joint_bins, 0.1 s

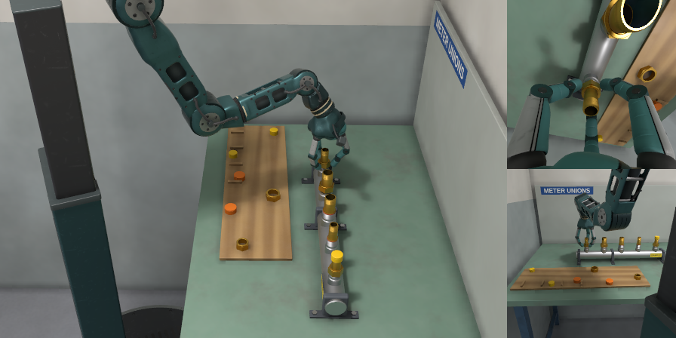R joints -1 18 86 -23 -71 -144, 536 -29 929, -1 0 -100, -83 55 1, 33, tips 0 -26 152, 21 12 153, -22 12 152. Torso joints 811. Base. Camera -158 -1288 1960, 29 75 -60, 93 -36 0

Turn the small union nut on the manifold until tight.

130 127 130 136 131 116 24 128 131 127 124 126 126 132 126 126 128 128 128 128
